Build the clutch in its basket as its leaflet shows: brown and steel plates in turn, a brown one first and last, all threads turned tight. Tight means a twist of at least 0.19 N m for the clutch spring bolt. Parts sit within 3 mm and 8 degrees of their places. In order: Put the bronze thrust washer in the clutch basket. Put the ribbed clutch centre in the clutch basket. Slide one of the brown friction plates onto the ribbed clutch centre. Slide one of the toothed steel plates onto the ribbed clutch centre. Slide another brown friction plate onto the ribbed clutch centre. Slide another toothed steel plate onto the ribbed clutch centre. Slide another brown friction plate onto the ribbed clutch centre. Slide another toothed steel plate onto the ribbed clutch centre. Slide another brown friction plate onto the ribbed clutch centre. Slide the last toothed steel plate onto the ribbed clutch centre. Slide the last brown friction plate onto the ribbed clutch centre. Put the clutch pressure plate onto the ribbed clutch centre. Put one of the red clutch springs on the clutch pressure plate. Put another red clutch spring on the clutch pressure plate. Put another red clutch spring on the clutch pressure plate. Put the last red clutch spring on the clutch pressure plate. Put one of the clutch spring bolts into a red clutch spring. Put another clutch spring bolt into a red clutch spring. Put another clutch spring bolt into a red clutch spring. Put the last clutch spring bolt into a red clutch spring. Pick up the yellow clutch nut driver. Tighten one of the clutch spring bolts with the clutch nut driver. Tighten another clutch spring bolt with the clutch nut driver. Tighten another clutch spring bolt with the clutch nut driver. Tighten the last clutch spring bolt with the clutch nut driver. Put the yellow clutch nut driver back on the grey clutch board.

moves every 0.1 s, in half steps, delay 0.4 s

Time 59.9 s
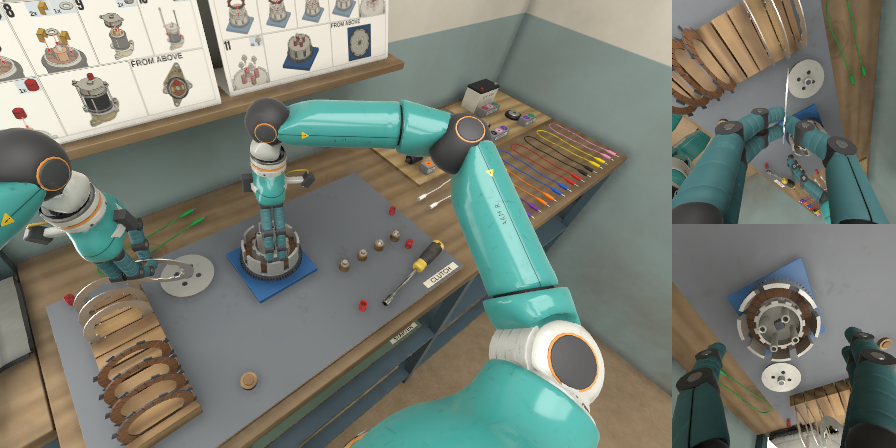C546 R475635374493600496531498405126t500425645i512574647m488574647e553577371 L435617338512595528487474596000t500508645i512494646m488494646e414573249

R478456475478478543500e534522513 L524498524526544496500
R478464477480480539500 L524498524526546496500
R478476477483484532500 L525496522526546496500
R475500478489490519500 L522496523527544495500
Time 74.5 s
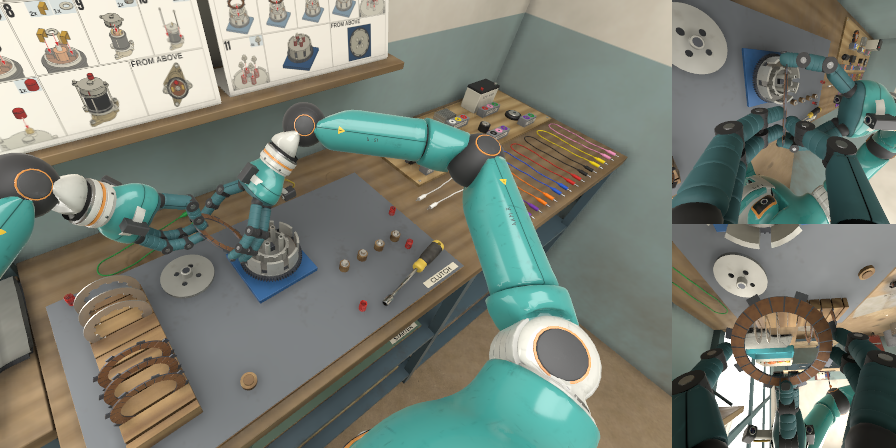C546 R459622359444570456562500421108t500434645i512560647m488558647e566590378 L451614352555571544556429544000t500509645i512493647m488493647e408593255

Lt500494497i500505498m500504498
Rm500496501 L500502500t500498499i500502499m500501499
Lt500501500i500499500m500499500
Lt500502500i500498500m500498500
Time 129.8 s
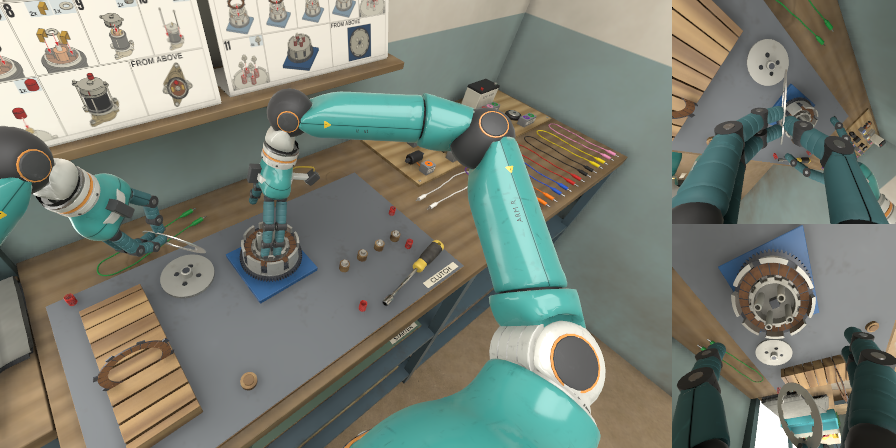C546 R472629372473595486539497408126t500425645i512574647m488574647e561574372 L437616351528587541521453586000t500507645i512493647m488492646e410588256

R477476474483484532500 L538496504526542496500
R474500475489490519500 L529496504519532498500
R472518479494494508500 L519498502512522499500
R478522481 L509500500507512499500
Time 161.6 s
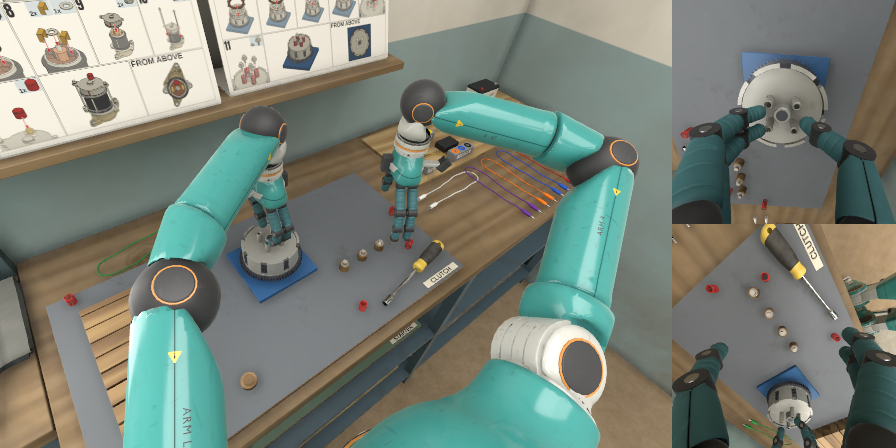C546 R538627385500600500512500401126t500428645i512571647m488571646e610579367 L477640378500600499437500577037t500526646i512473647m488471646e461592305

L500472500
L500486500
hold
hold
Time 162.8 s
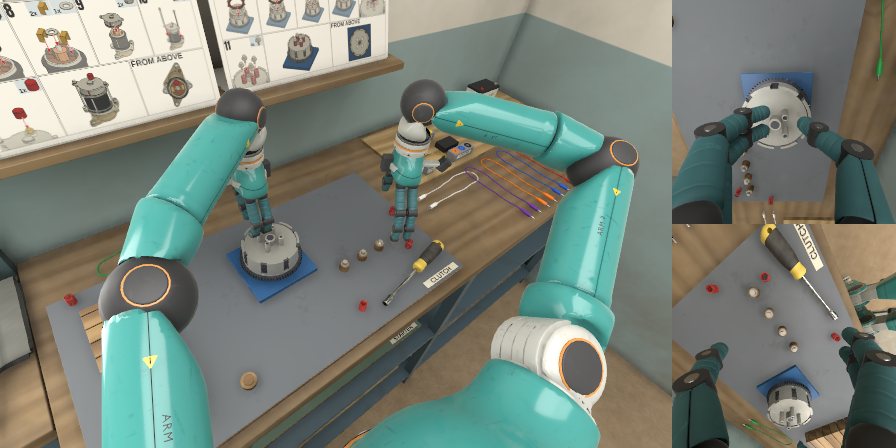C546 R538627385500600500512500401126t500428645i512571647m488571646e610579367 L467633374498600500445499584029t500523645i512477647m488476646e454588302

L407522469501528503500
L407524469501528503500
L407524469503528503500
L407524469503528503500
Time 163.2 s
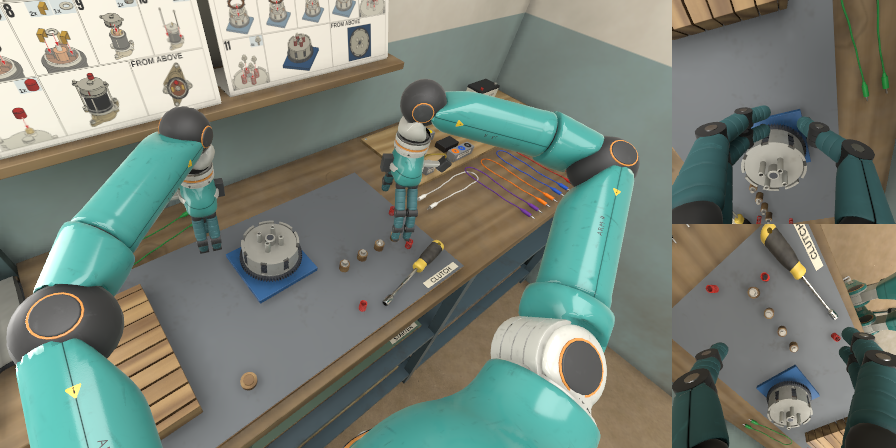C546 R538627385500600500512500401126t500428645i512571647m488571646e610579367 L446638368496600502465497594029t500524645i512477647m488477646e437590293

L405522468501530503500
L407522469500530504500
L407524469500528504500
L407524469501528503500
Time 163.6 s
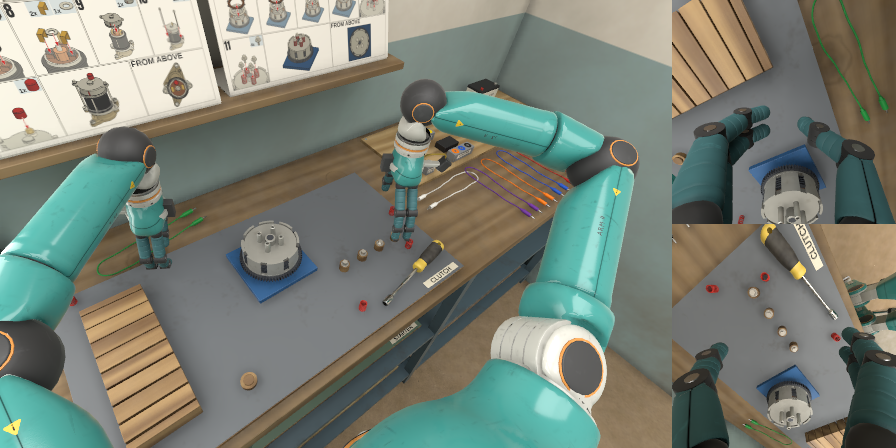C546 R538627385500600500512500401126t500428645i512571647m488571646e610579367 L425643361495600504485495599030t500524645i512477646m488477646e426593284

L407524469503528503500
L413524469503528503500
L430528475501522503500
L450532484501516503500
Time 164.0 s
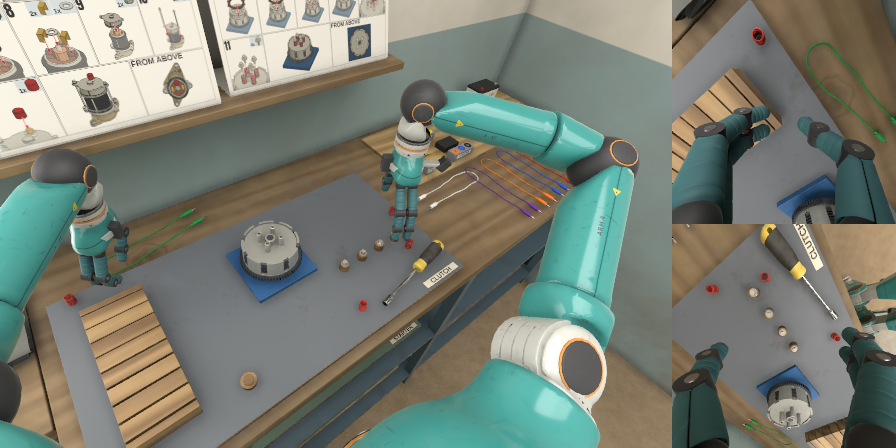C546 R538627385500600500512500401126t500428645i512571647m488571646e610579367 L405648354493600506508495600030t500524645i512477646m488477646e418597276

L475530493
L490522498
hold
L502502501500502500500
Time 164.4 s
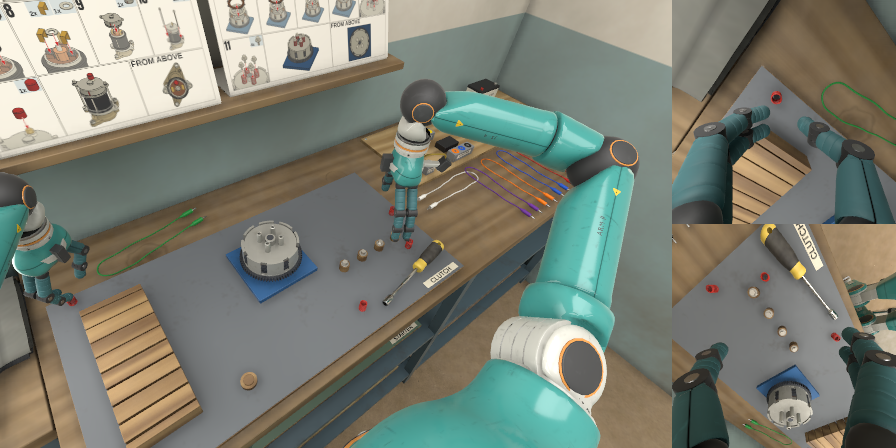C546 R538626385500600500512500401126t500428645i512571647m488571646e610579367 L386653348493599509527494596030t500524645i512477646m488477646e415601272

hold
L500500500500500500500
L500500500
hold
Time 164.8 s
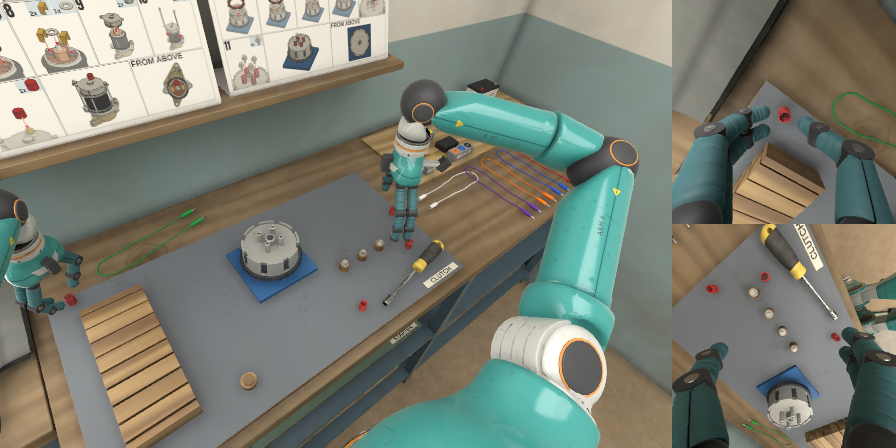C546 R538627385500600500512500401126t500428645i512571647m488571646e610579367 L383658347492599509530494595030t500524645i512477646m488477646e414603271

Lt500497500i500504500m500503500
L500506504502500501500t500496500i500505500m500504500
L499514508503500503500t500496500
L499524506t500496500i500505500m500504500
L499526502t500496500i500505500m500504500
L499518502t500496500i500505500
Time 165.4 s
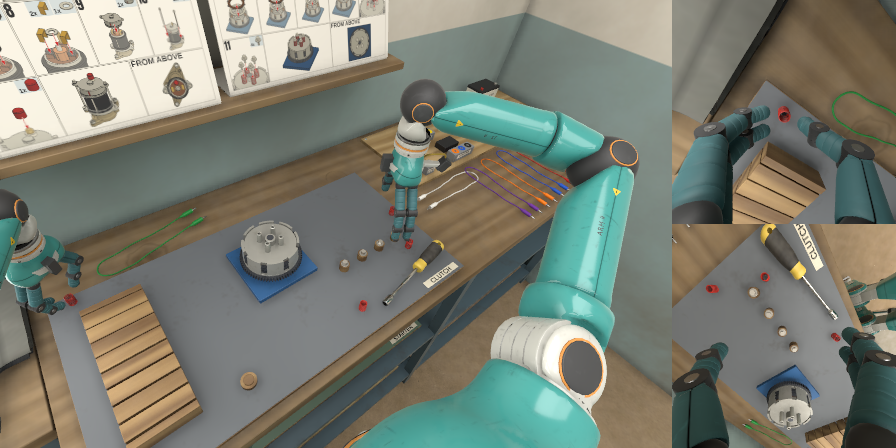C546 R538627385500600500512500401126t500428645i512571647m488571646e610579367 L383658347492599509531494595029t500523645i512477646m488477646e414603271

L499508502t500496500i500505500m500504500
Lt500496500i500505500m500504500
Lt500496500i500505500
L500492500t500496500i500505500m500504500
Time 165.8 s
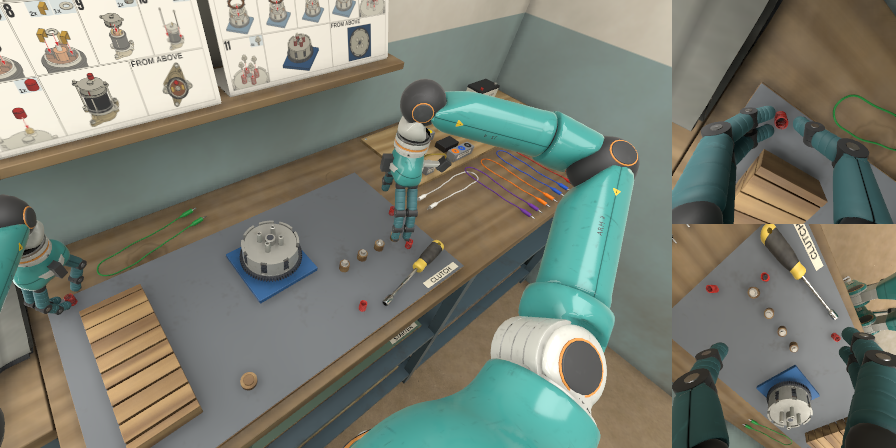C546 R538627385500600500512500401126t500428645i512571647m488571646e610579367 L382662348491599510531493595018t500518645i512483646m488482646e414605271

L504482500t500501500i500505500m500499500
L515468505t500499499i500501499m500501499
L532458512t500495498i500503498m500503499
L561458521t500493497m500504499
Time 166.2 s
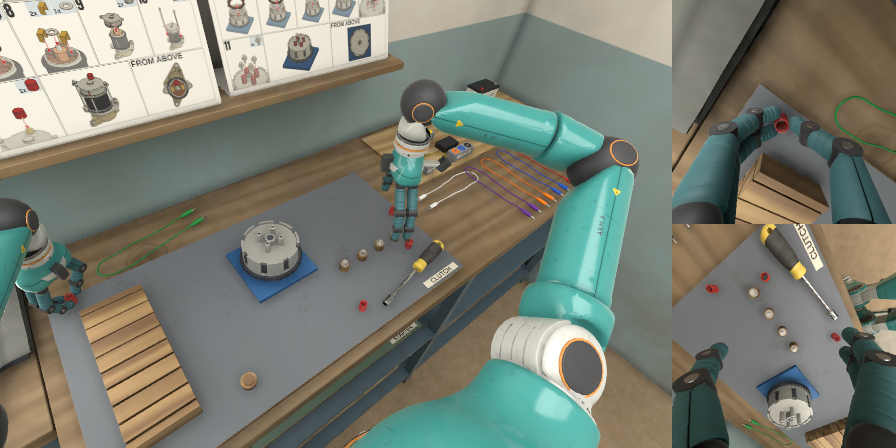C546 R538627385500600500512500401126t500428645i512571647m488571646e610579367 L382663348491599510531493595009t500514645i512489647m488486646e414606272

L583464529t500494498
L595470532i500503499m500504499
L597472533e518474523
L596472535m500505499
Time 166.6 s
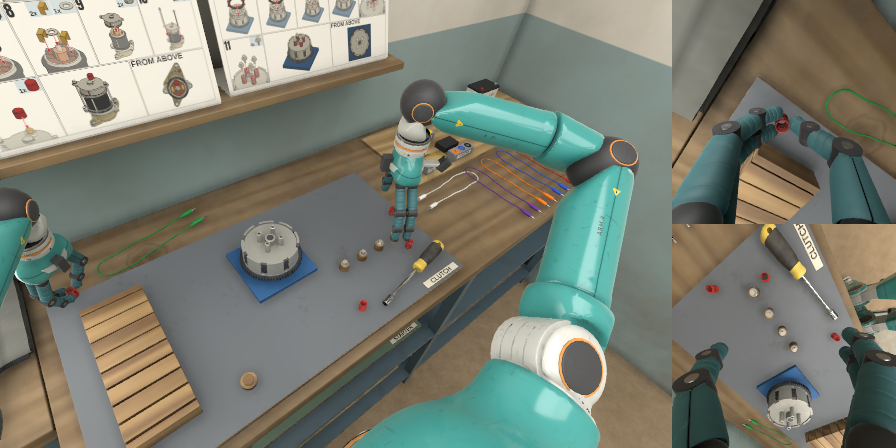C546 R538627385500600500512500401126t500428645i512571647m488571646e610579367 L386657350491599510531493595008t500513645i512491646m488486646e414603272

L598472536m500505498
L599472534
L599472534
L599474534
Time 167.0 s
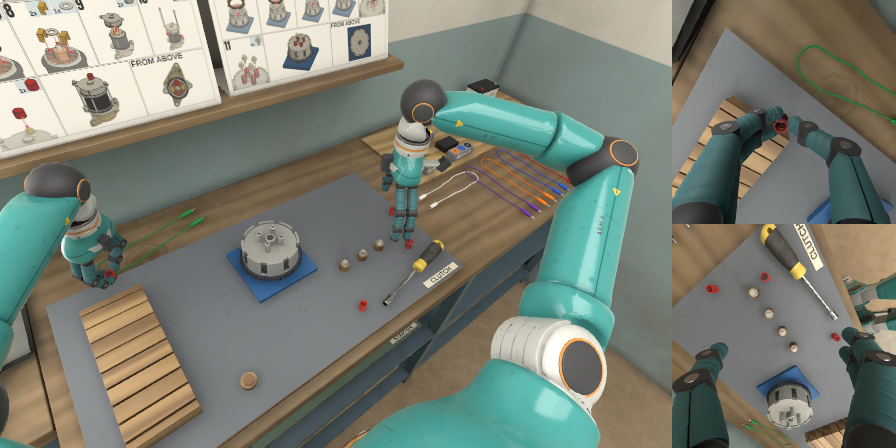C546 R538627385500600500512500401126t500428645i512571647m488571646e610579367 L406650356491599510531493595006t500512645i512491646m488486647e417598275

L599472534
L597472533
L597472533t500495498i500504498m500505498
L599472534m500506498
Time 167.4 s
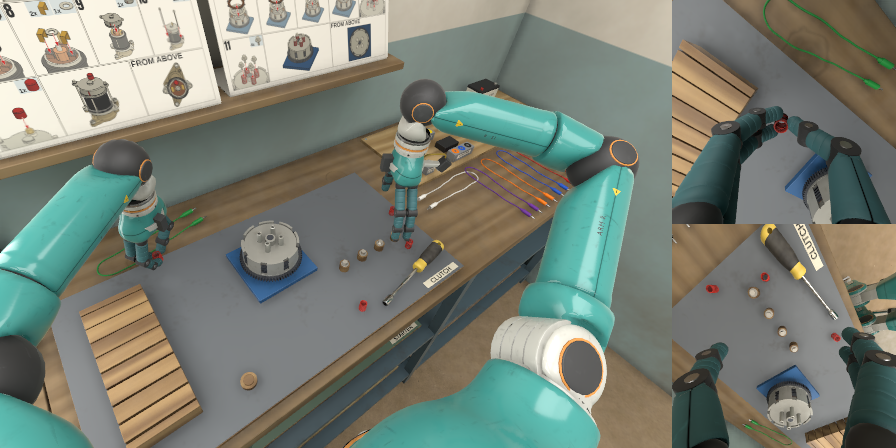C546 R538627385500600500512500401126t500428645i512571647m488571646e610579367 L427644363491599510531493595006t500512645i512491646m488487646e424594283

L598474536
L591484532t500494498
L580496527
L553504518
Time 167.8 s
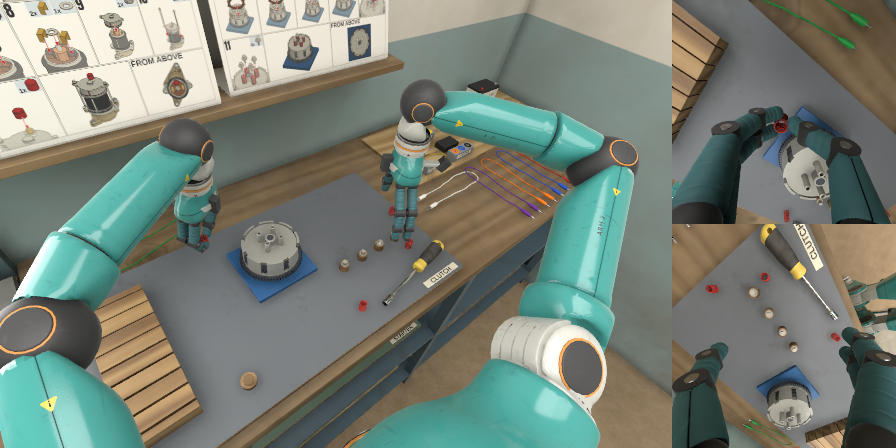C546 R538627385500600500512500401126t500428645i512571647m488571646e610579367 L449638371491599510531493595006t500512645i512491646m488487646e436590292

L524508509
L505506502m500507498
Li500504499
Lt500493497m500507497
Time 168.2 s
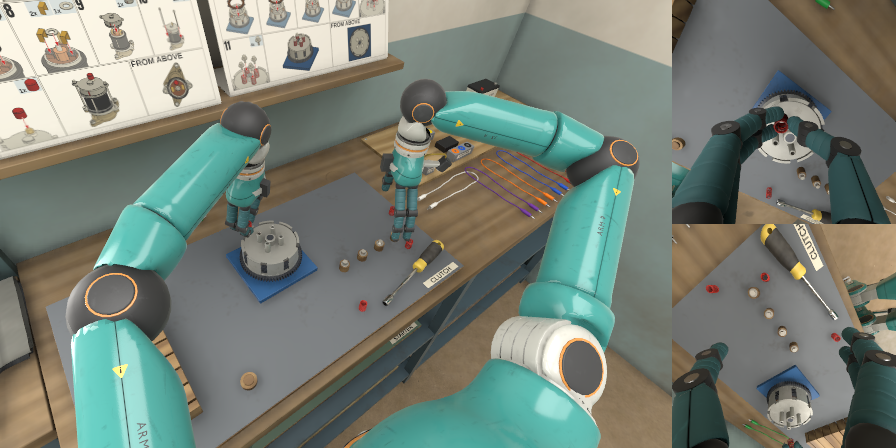C546 R538627385500600500512500401126t500428645i512571647m488571646e610579367 L469635377491599510531493595005t500512645i512492646m488487646e451589301

hold
Lm500508497
L500500500
hold
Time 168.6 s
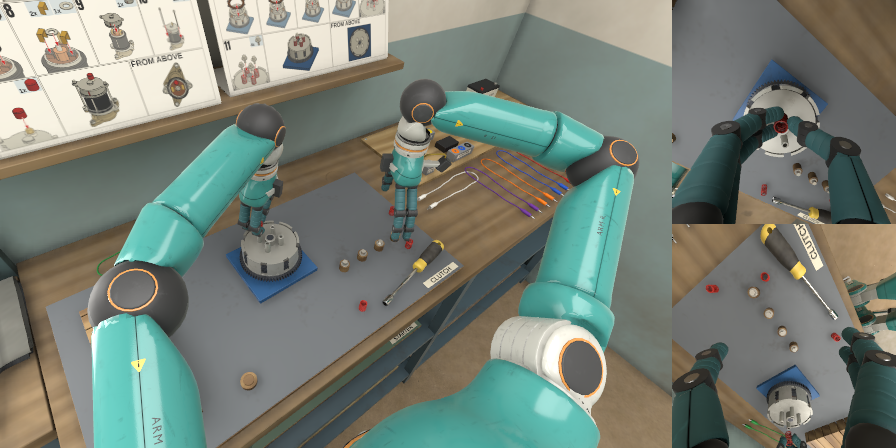C546 R538627385500600500512500401126t500428645i512571647m488571646e610579367 L472636378491599510531493595005t500512645i512492646m488487646e454589302

hold
L500502500496500500500
L499508502487500499500
L500510504483500499500
L501510503485500500500
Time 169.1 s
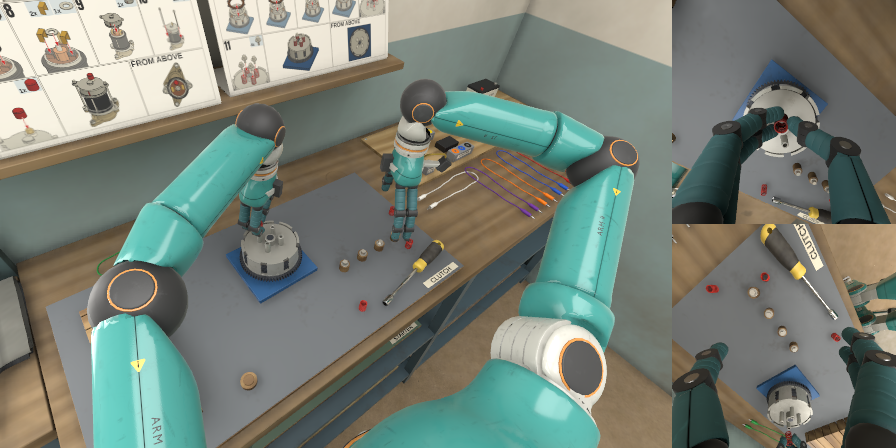C546 R538627385500600500512500401126t500428645i512571647m488571646e610579367 L472636378491599510531493595005t500511645i512492646m488487646e453589302

L500510500489500500500
L498510499
L500510500
L500510500
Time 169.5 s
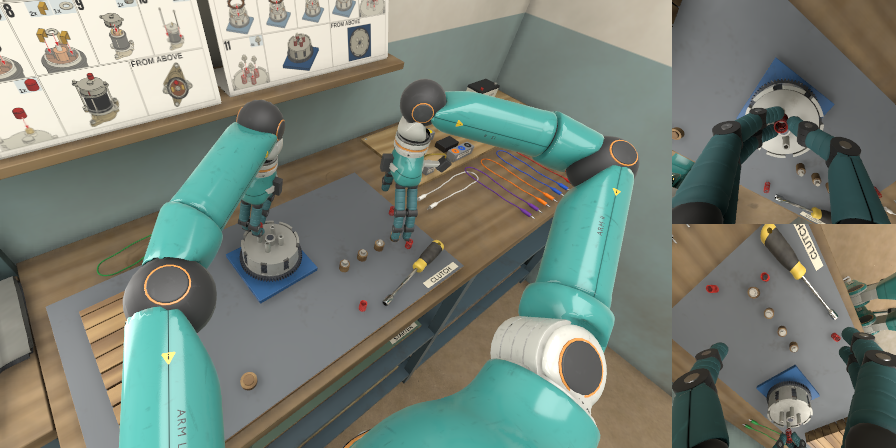C546 R538627385500600500512500401126t500428645i512571647m488571646e610579367 L472637379492600501531501595005t500511645i512492646m488487646e460591305

L500510500
L500510500
L500510500
L500508500
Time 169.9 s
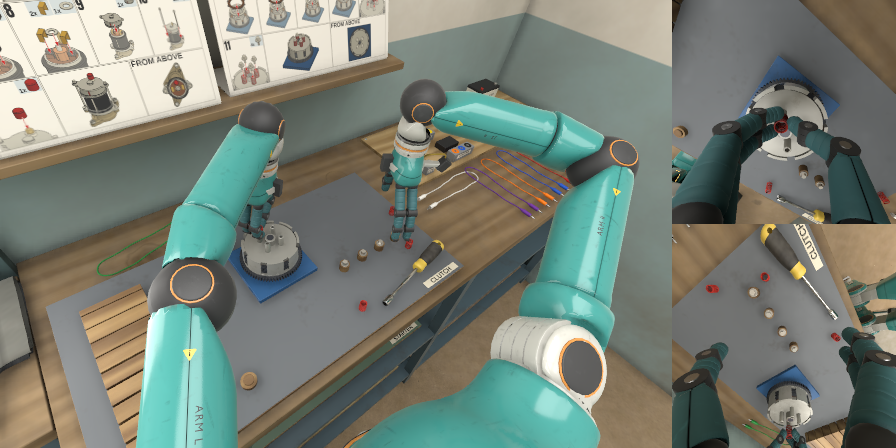C546 R538627385500600500512500401126t500428645i512571647m488571646e610579367 L472639379492600498531505595005t500511645i512492646m488487646e465593307

hold
hold
hold
R507510503500478500500t500509500i500492500m500491500 Lt500497499i500502500m500504499
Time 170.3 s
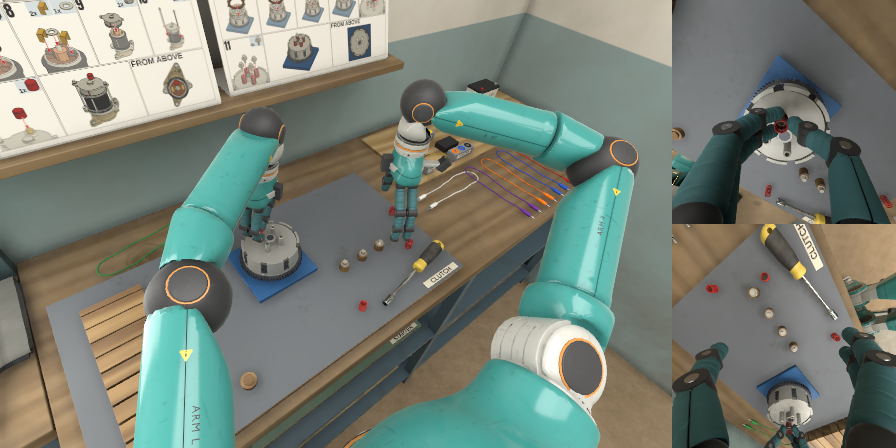C546 R538627385500600500512500401126t500428645i512571647m488571646e610579367 L472641379492600498531505595005t500511645i512492646m488487646e464594307

R515520507500454500500t500513500i500488500m500487500 Lt500499500i500501500m500501500
R522526510500438500500t500511500i500489500m500488500 Lt500502500i500499500m500499500
R524530511500430500500t500508500i500489500m500488500 Lt500503500i500497500m500497500
R524532511499426502500t500506500i500489500m500488500 Lt500504500i500496500m500496500
R525534512499424502500t500505500i500489500m500488500 L500496500t500508500i500488500m500492500
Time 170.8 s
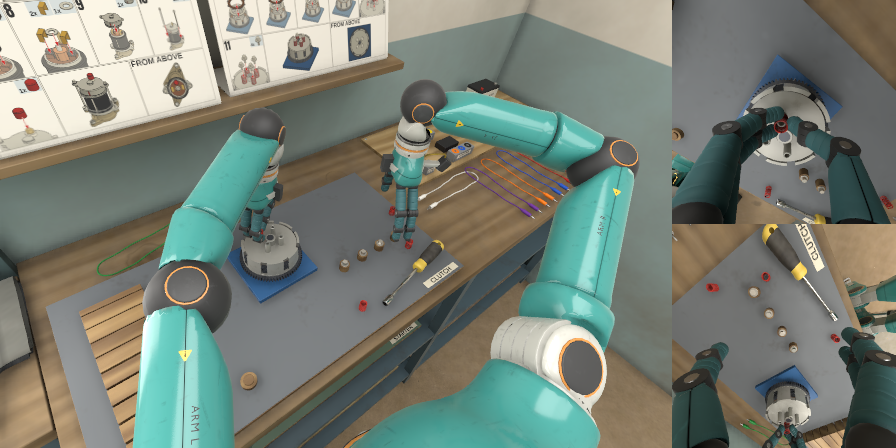C546 R539627386500600500518500402122t500430645i512569647m488569647e610580367 L472642379492600498531504595005t500512645i512492646m488487646e464594307

R525532512500422500500t500506500i500489500m500488500 L500484500t500509500i500488500m500493500
R525532512500422500500t500507500i500489500m500488500 L498474495
R524532511500424500500t500508500i500488500m500488500 L488468479501502498500
R525532512500424500500t500509500i500488500m500488500 L473468457
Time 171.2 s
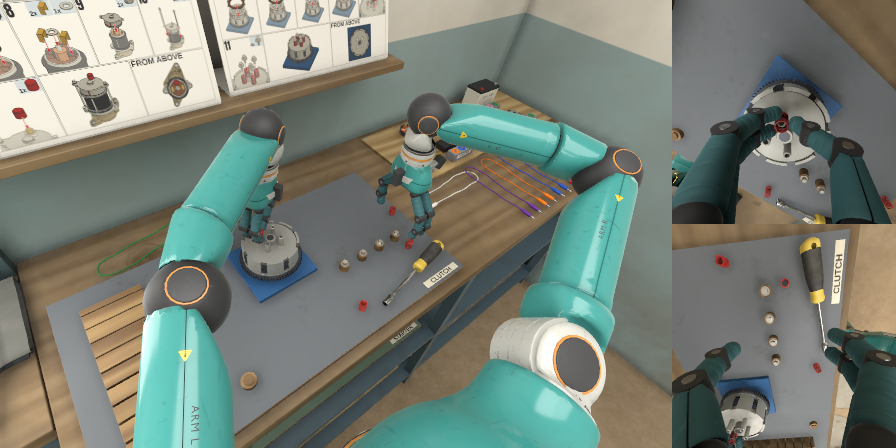C546 R544634388500600500563500423093t500443646i512554647m488552647e615583366 L472642379492600498531504595011t500515645i512489647m488484647e464594307

R525532509500422500500t500509500i500488500m500488500 L457476434501502498500
R524532511500424500500t500509500i500488500m500488500 L448484417501502498500
R522532510500430500500t500511500i500493500m500495500 L447488410500504496500
R520532509499436502500t500512500i500494500m500496500 L446490407e404486421
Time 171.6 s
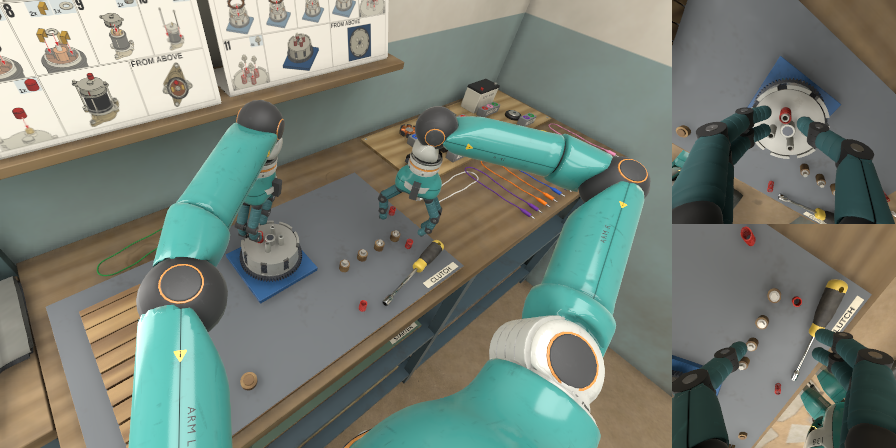C546 R549641391500600500595500470071t500451646i512540647m488538647e619587364 L471637377492600498531504595029t500523645i512478647m488477647e461591305

R515532507500456500500t500512500i500496500m500498500 L445488409500502496500
R509532504500478500500t500503499i500496499m500496499 L447488410500504496500
R503524499500492500500t500513496i500488497m500488497 L447490410
R500516500500498500500t500503500i500498500m500499500 L446490412497504497500
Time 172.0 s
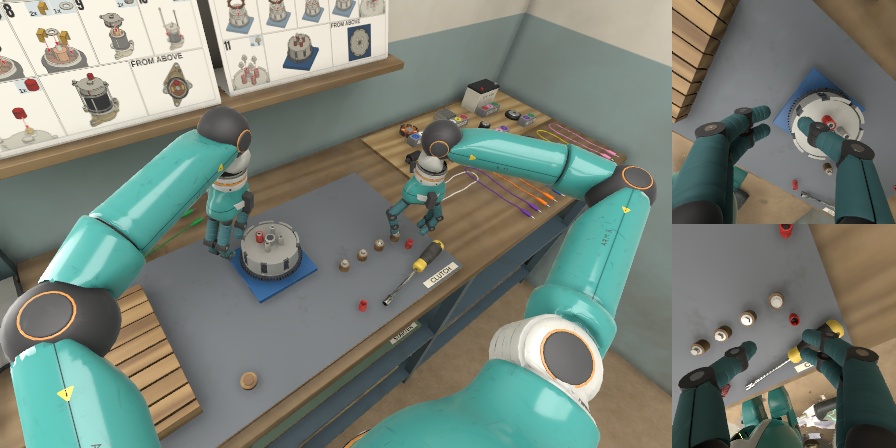C546 R554648393500600500597500525047t500462646i512527647m488525647e623589363 L461633360494600500533503594030t500524645i512477647m488477647e436587292

R500508500t500511497i500493498m500494498 L446488412500504496500
Rt500499501i500505501m500505501 L445488409500504496500
Rt500498501 L445488409
Rt500496502 L450490416499502497500e473496409
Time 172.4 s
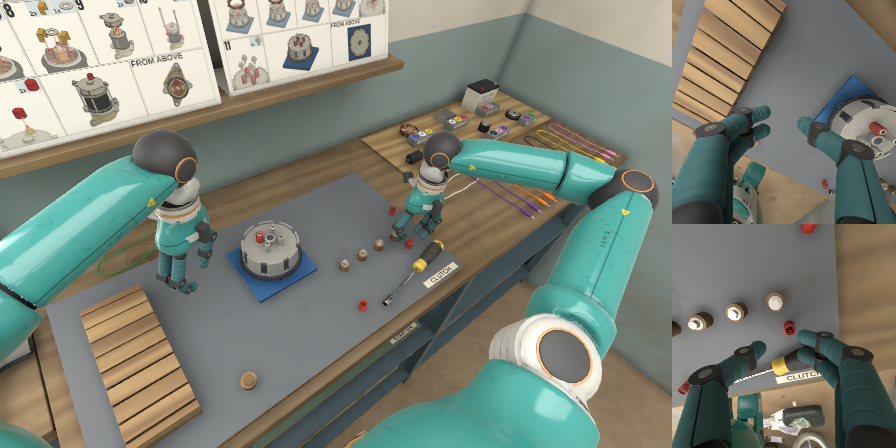C546 R556655394500600500589500545030t500473645i512521646m488520646e624590362 L449630340496600500535501594030t500524645i512477647m488477647e419585273

Rm500503501 L462492434499502497500
L473494457499502497500
L488498479
hold
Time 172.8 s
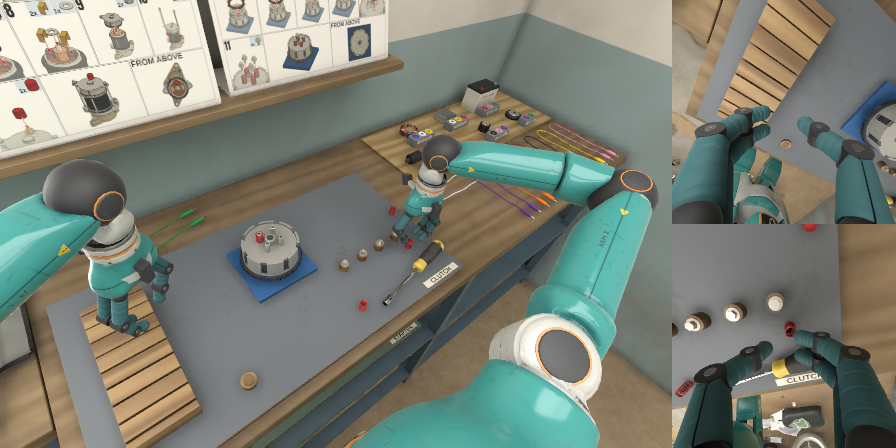C546 R556656394500600500589500546026t500478644i512520646m488520646e624590362 L437628321499600501538500593030t500524645i512477647m488477647e409586252

hold
hold
R500500504
R502504510
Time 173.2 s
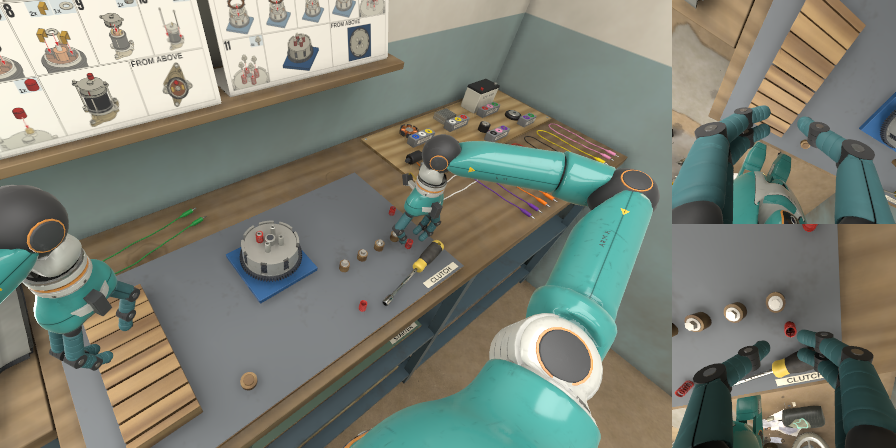C546 R556656394500600500589500545030t500476645i512522646m488523646e624590362 L431627310500600501539499592030t500524645i512477647m488477647e407586240

R503512512
R501518512
R499524506
R499526502
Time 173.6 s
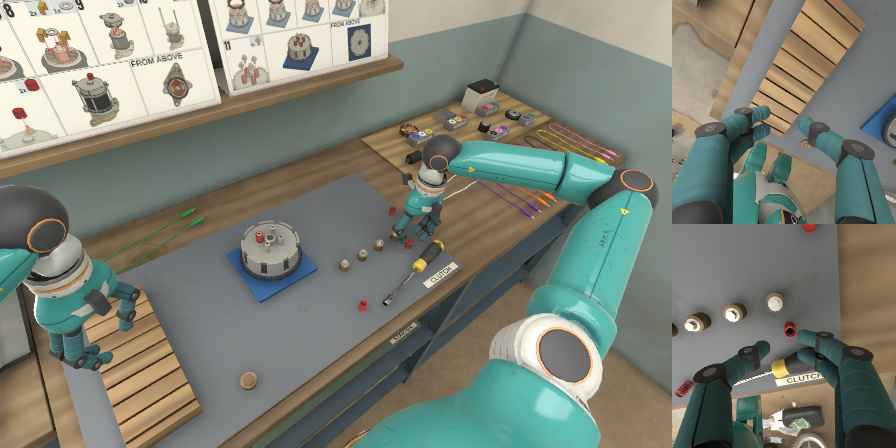C546 R556656394500600500589500545030t500476645i512522646m488523647e624590362 L431627310500600500539500592030t500524645i512477647m488477647e407586241

R501522498
R501514498
R500508500
hold
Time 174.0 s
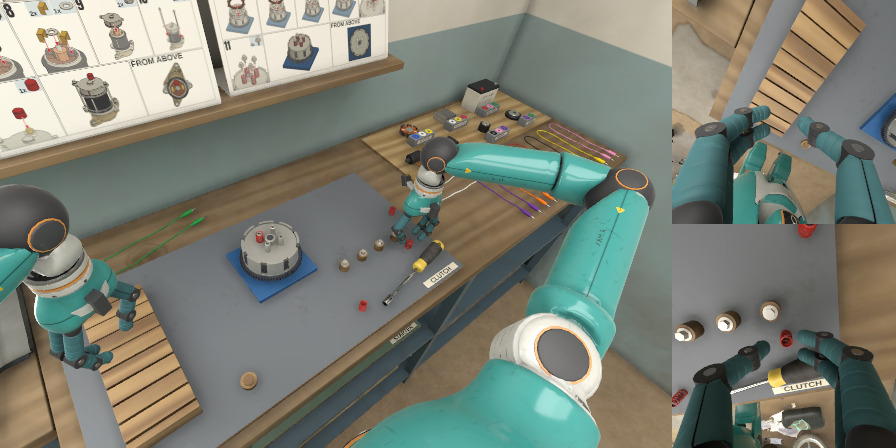C546 R557659397500600500589500545030t500476645i512522646m488523647e623591363 L431627310500600500539500592030t500524645i512477647m488477647e407586241

hold
hold
Rt500505500i500496500m500495500
hold
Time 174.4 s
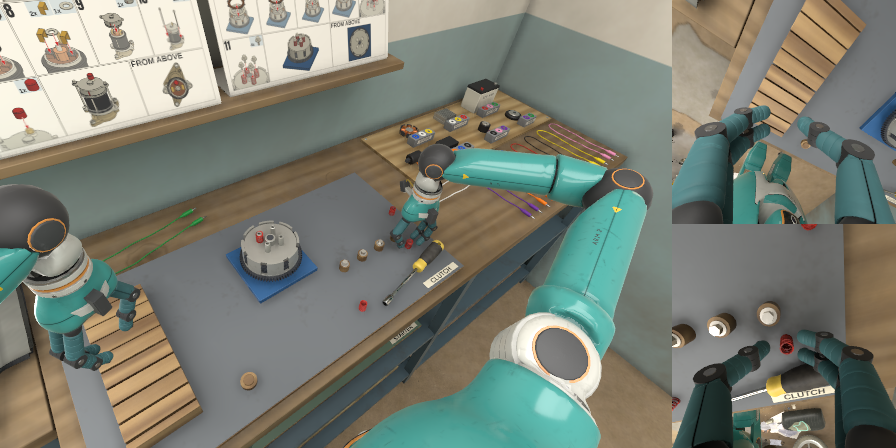C546 R557663396500600500589500545030t500476645i512522646m488523647e623591363 L431627310500600500539500592030t500524645i512477647m488477647e407586241

Rt500505500i500496500m500495500
Rt500505500i500496500m500495500
Rt500505500i500496500m500495500
Rt500505500i500496500m500495500
Rt500505500i500496500m500495500
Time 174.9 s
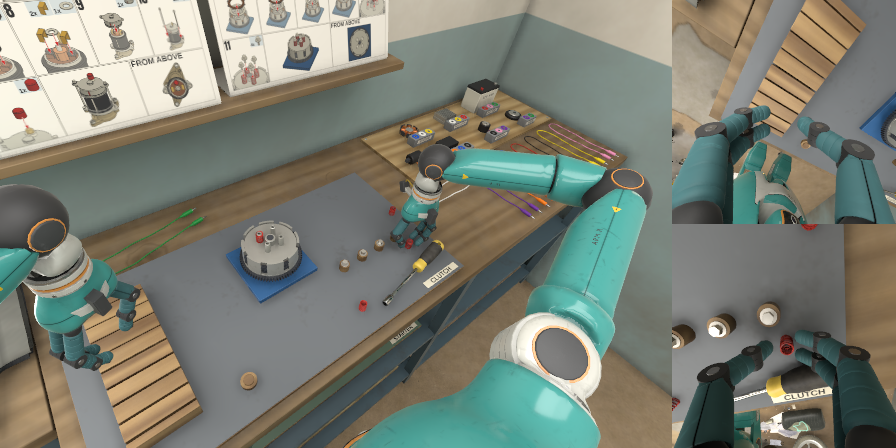C546 R557663396500600500589500545022t500480645i512519646m488519647e622591363 L431627310500600500539500592030t500524645i512477647m488477647e407586241

Rt500505500i500496500m500495500
Rt500500501i500496500m500499500
Rt500501500i500499500m500499500
Rt500505498i500498499m500497499
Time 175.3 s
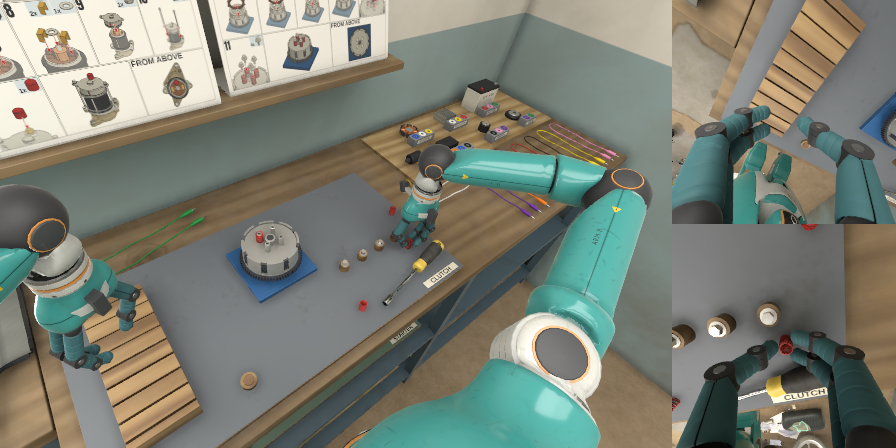C546 R557663396500600500589500545012t500486645i512515646m488514647e623591363 L431627310500600500539500592030t500524645i512477647m488477647e407586241

Rt500508496i500496498m500494497
R500498500t500507497i500496498m500495498
R500496500i500495498m500494498
R500484500
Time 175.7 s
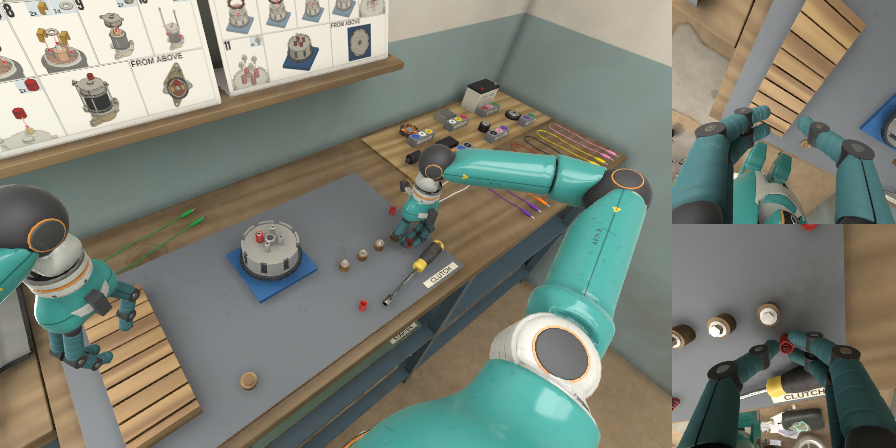C546 R557663396500600500589500545009t500487646i512513647m488512647e623591363 L431627310500600500539500592030t500524645i512477647m488477647e407586241

R498466499
R481454498500502500500m500495498
R457452494500506500500
R432458489501510498500
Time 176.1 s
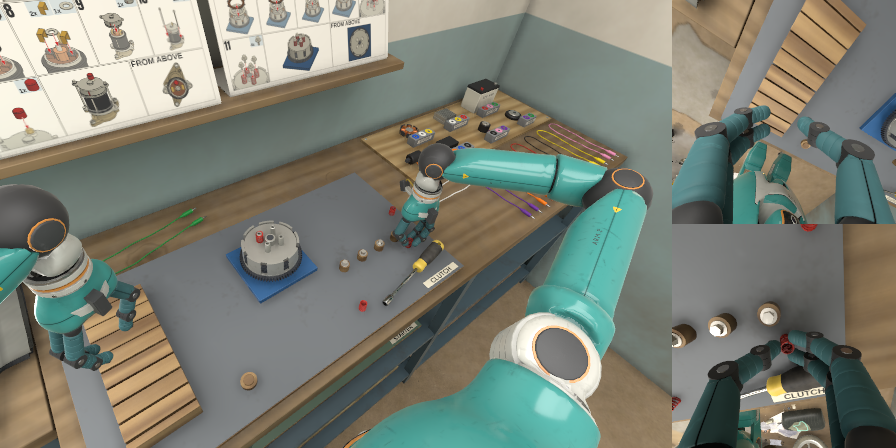C546 R557662396500600500589500545006t500489645i512513646m488511647e623591363 L431627310500600500539500592030t500524645i512477647m488477647e407586241

R414464485501514498500
R404470485500516500500e423478535
R402472484500516500500
R402472484500514500500t500506497
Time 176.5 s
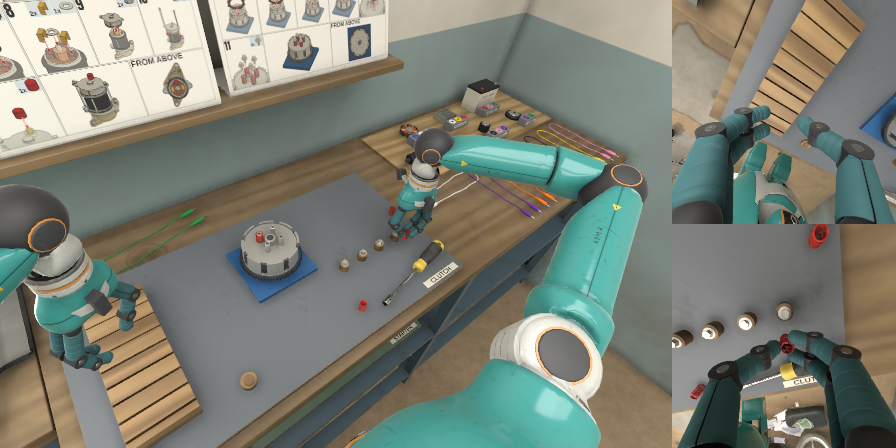C546 R550652395500600500590500543006t500489645i512513646m488511647e620590365 L431627310500600500539500592030t500524645i512477647m488477647e407586241

R402472484500514500500i500495498
R402472484499516502500t500507497m500494498
R402472484502516501500i500494498e410480510
R404472483502514501500t500507498e409478503
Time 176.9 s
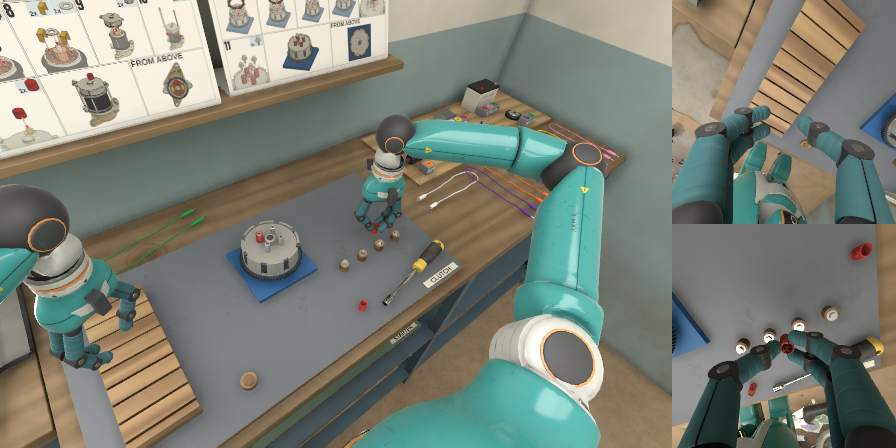C546 R530646392501600500595499532006t500489645i512513646m488511647e604586372 L431627310500600500539500592030t500524645i512477647m488477647e407586241

R402470484500514500500 L498500499
R402474484500514500500
R402476484502514501500
R406484484502514501500
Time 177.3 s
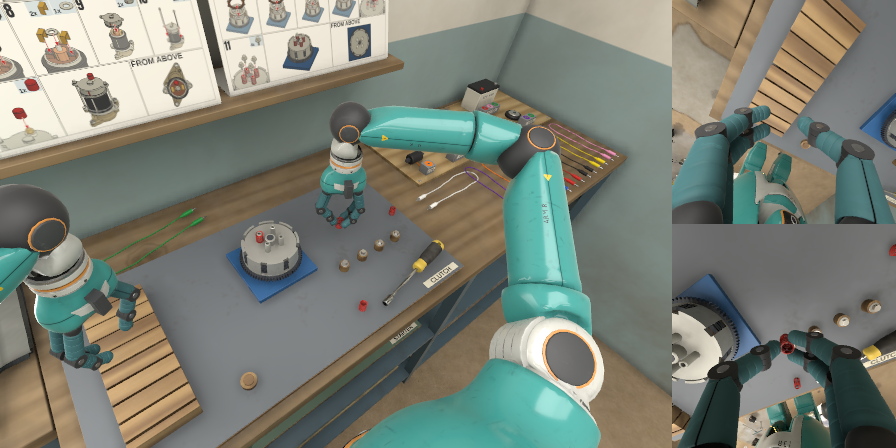C546 R508639388500600500598500521006t500489645i512513646m488511647e585582376 L431627310500600500539500592030t500524645i512477647m488477647e407586241

R414496485501514503500
R436506491499510502500
R465510495500506500500
R486508498
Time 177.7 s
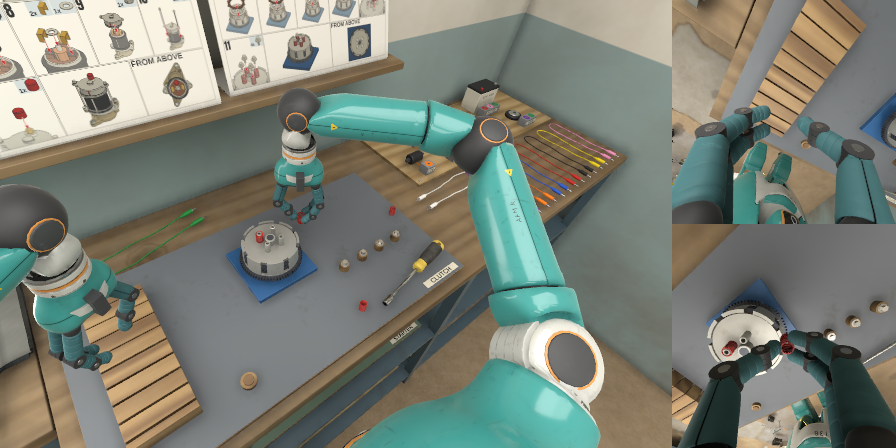C546 R487634384501600500599499511006t500489645i512512646m488511647e563579374 L431627310500600500539500592030t500524645i512477647m488477647e407586241

hold
hold
hold
hold
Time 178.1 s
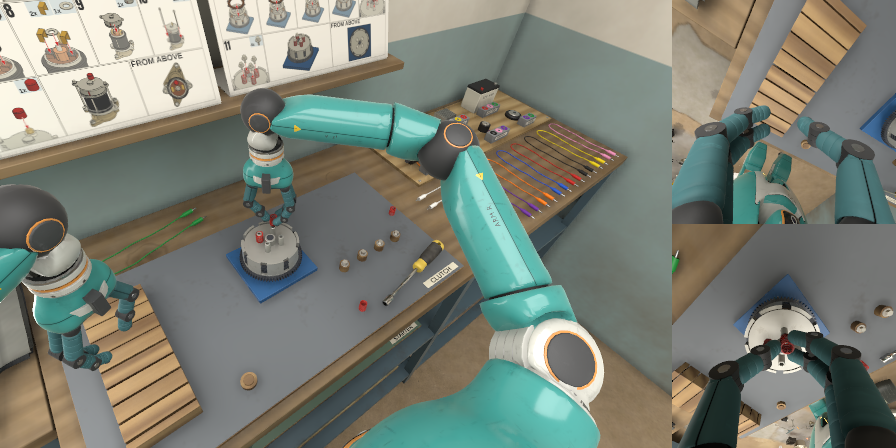C546 R475635382501600500600499504006t500489645i512512646m488511647e549581371 L430627310500600500539500592030t500524645i512477647m488477647e407586241

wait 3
R500502500
R500504500
R500506500
R500508500
R502510501
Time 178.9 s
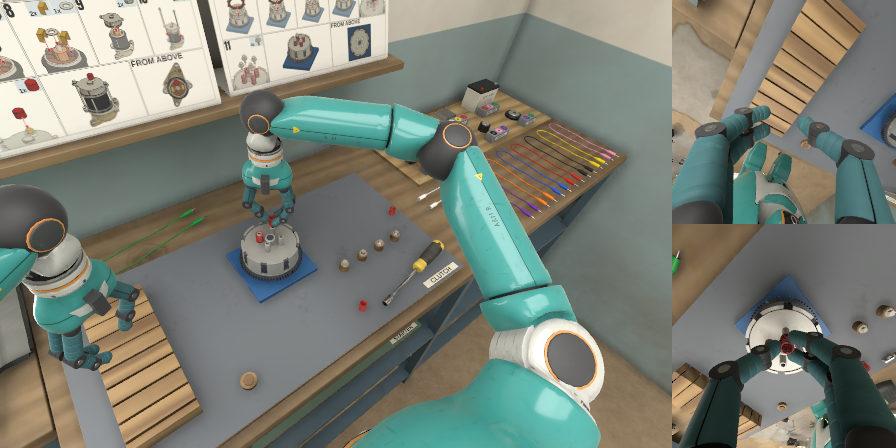C546 R475635382500600500600500504006t500489645i512512646m488511647e549581371 L431627310500600500539500592030t500524645i512477647m488477647e407586241

R502510501
R500510500
R500510500e501496498
R500510500
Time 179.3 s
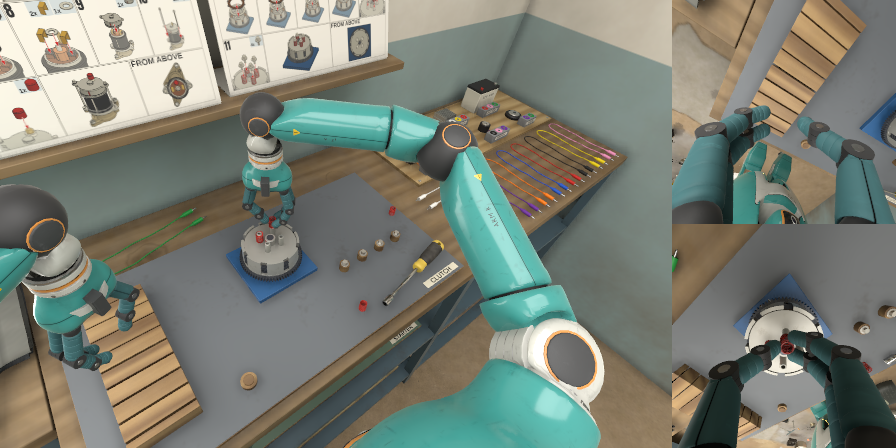C546 R475637382500600500600500504006t500489645i512512646m488511647e549581371 L431627310500600500539500592030t500524645i512477647m488477647e407586241

R500508500
R501510498
R500506500
R500504500
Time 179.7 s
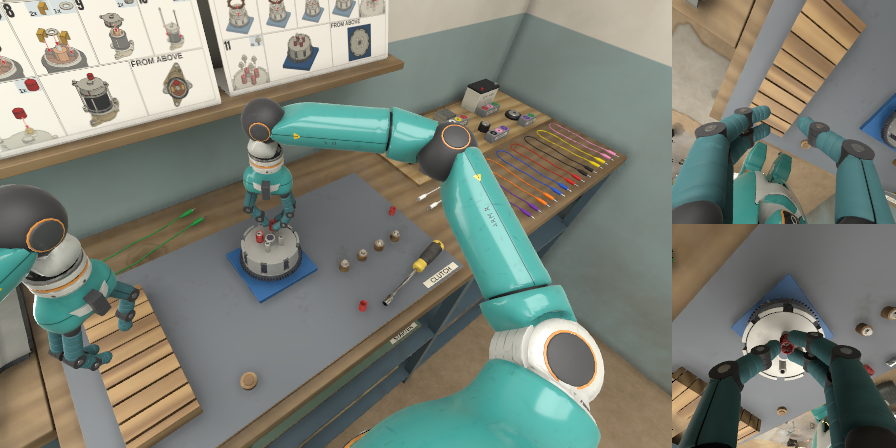C546 R475639382500600500600500504006t500489645i512512646m488511647e549582371 L431627310500600500539500592030t500524645i512477647m488477647e407586241

hold
R500500500
hold
hold
